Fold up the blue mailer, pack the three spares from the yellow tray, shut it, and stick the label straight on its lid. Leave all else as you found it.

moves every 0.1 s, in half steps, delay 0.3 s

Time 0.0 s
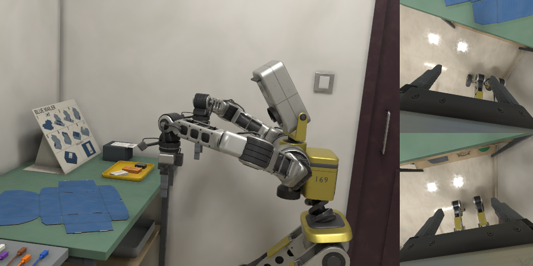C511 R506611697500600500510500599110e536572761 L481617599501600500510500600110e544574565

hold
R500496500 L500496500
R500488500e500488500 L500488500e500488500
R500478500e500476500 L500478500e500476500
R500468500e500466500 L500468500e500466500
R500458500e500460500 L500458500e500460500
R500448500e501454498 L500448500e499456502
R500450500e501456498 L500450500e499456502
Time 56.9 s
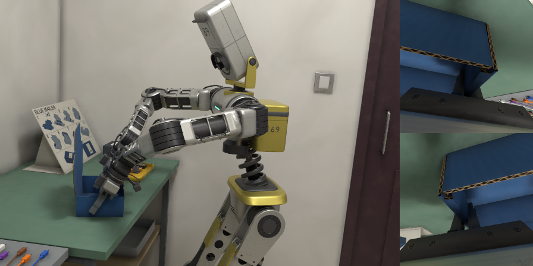C511 R412638660446584492515500401009e455561728 L421641605449586491517500401010e481564553

hold
hold
hold
R503540500500500497507
R503542500
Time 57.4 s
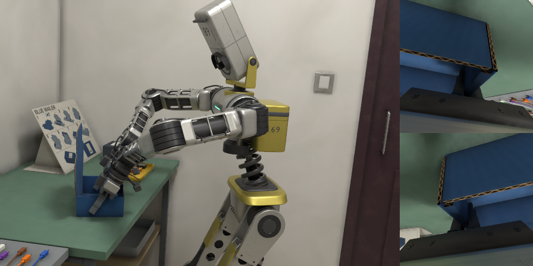C511 R412640660445583491516500401009e455562728 L421641605449585491517499401009e481564553

R503544500
hold
R503544500
hold
hold
hold
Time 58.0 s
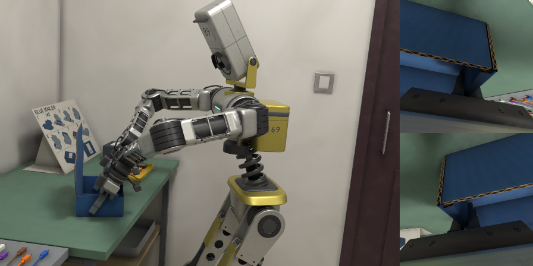C511 R412640660445583492516500401010e455562728 L421641605449585491517500401009e481564553

hold
hold
R498534499498500506540 L494506501499502504535
R500534500498500506540
R500532500498500506540
R497530500500502507520 L497508500499500504500
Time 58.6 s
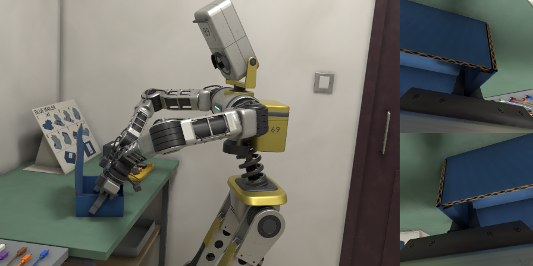C511 R412641660449585492516500401021e455562727 L421641605449585491517499401027e481564553

R497530500
L497508500
hold
R497528500
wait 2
R497512500 L499498502
R497482500 L502484501500502503500
R497458500 L502466501
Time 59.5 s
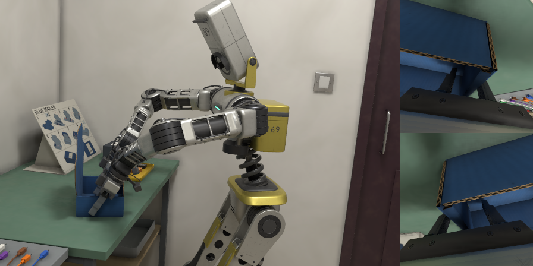C511 R413642660451587491516499401070e455562728 L421641605448585491516500401044e481564552

R496446499 L500450500
R499446504 L500442497
R503440512 L501432491
R513438524491512499500e506484516 L506424482510492497500e520454472
R522444538477536491500 L510422475530476492500
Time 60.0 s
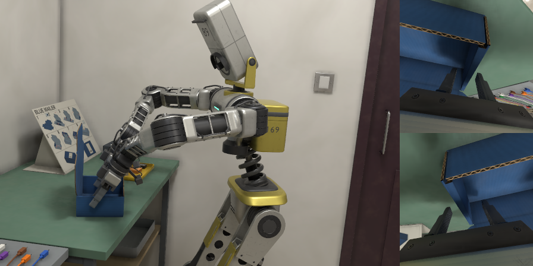C511 R413633660447585492515500401070e455559729 L421632605447584492516500401044e482560550

R529458553466560483500 L512426469546458486500
R535472562461576479500 L514432463557446479500
R536486567459584478500 L512436459560442474500
R532492572459586478500 L509436457559440469500
R528496574462588478500e549490555 L495446462556438463500e522500483
